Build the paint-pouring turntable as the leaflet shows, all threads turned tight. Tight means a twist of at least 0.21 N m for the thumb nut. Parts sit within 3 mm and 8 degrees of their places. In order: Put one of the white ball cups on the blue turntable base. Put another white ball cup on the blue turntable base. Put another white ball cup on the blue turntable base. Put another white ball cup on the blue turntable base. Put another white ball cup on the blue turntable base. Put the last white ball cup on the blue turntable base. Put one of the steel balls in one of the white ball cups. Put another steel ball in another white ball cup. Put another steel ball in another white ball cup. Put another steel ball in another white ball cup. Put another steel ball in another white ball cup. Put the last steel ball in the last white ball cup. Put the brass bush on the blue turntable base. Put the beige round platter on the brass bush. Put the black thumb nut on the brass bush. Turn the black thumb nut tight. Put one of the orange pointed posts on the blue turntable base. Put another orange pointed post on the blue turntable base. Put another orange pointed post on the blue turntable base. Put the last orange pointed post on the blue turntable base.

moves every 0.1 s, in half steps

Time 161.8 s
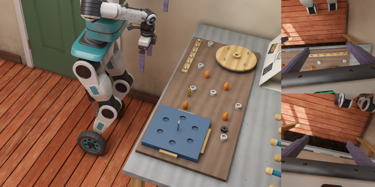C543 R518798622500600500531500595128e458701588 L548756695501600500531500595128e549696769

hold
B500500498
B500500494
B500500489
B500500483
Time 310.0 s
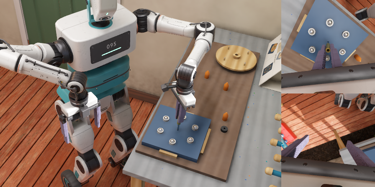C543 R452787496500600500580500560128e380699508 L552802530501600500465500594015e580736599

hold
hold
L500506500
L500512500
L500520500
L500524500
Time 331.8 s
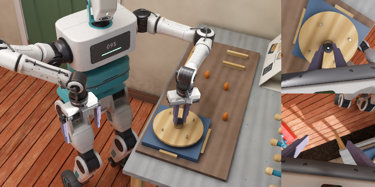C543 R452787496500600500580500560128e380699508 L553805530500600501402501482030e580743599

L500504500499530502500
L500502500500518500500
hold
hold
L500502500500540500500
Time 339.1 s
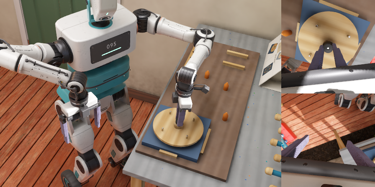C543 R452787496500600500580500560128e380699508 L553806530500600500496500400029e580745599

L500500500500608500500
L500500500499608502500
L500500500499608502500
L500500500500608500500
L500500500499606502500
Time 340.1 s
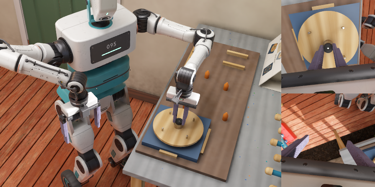C543 R452787496500600500580500560128e380699508 L553806530501600501408501538029e580744599

L500500500499608502500
L500500500499606502500
L500500500500606503500e503494505
L500500500500608503500
L500500500500608503500
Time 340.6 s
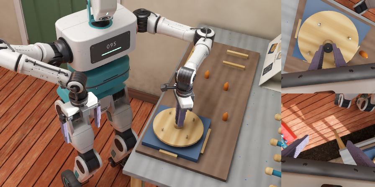C543 R452787496500600500580500560128e380699508 L552806530501600500483501599029e581743599

L500500500500608500500
L500500500500608500500
L500500500500608500500
L500500500500606500500
L500500500500606500500
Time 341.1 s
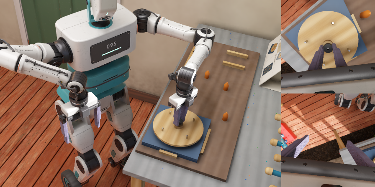C543 R452788496500600500580500560128e380699508 L552806530500600500574500567029e581744600

L500500500500608500500
L500500500500608500500
L500500500500600500513
L500500500500562500500
L500500500500522500500
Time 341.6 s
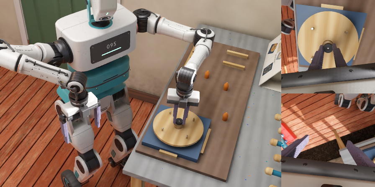C543 R452787496500600500580500560128e380699508 L553806530500600500599500485029e581744599

hold
hold
hold
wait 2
L500500500500456500500
L500500500500412500500
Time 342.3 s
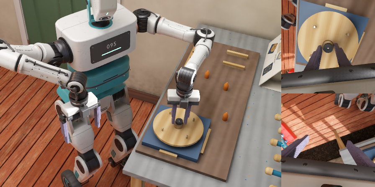C543 R452787496500600500580500560128e380699508 L552806530500600500600500507042e581744599

L500500500500394500500e502494501
L500500500500392500500
L500500500500392500500
L500500500500394500500
L500500500502394501500
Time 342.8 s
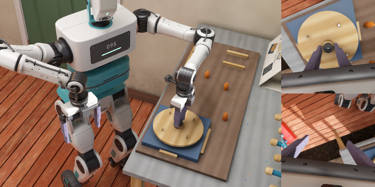C543 R452787496500600500580500560128e380699508 L553806530500600500547500588042e581744600

L500500500502392501500
L500500500500392500500
L500500500500394500500
L500500500500394500500
L500500500501392498500
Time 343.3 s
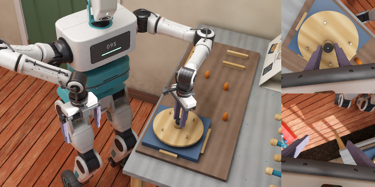C543 R452787496500600500580500560128e380699508 L553806530500600500451500587042e581744600

L500500500501392498500
L500500500500392500500e501492498
L500500500500392500500
L500500500500394500500
L500500500500394500500
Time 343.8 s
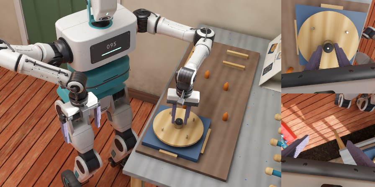C543 R452787496500600500580500560128e380699508 L552806530500600500401500514042e580744599

L500500500500392500500
L500500500500392500500
L500500500500394500500
L500500500500394500500
L500500500501392498500
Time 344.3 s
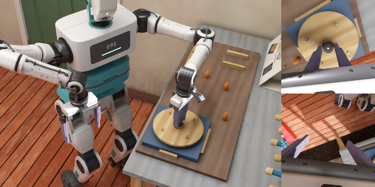C543 R452787496500600500580500560128e380699508 L553806530500600500443500418042e581744600

L500500500503392500500
L500500500500392500500
L500500500500394500500
L500500500500394500500
L498500499500392500500
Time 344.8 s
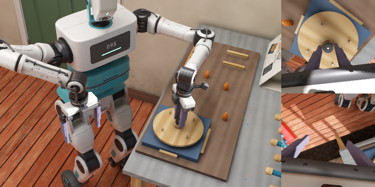C543 R452787496500600500580500560128e380699508 L553806530500600500539500408042e581745599

L500500500500400500500e502492501
L500500500502438501500
L500500500502478501500
hold
L500500500500500500478
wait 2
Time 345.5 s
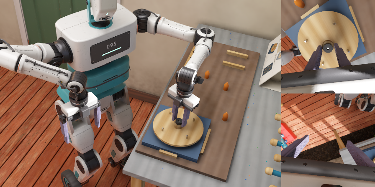C543 R452787496500600500580500560128e380699508 L552806529499600500571500430042e581744599

hold
hold
hold
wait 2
L500500500500546500500
L500500500498590499500
